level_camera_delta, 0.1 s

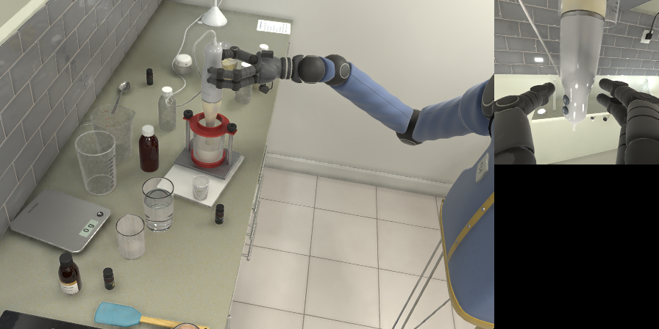R -21 761 1263, -100 0 -6, 6 1 -100, 78, tips 0 -51 177, 15 49 178, -15 50 178. Base. Camera 2022, 6 66 75, 100 -8 0

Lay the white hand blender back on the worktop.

R500511500500479500501i500500500m500500500
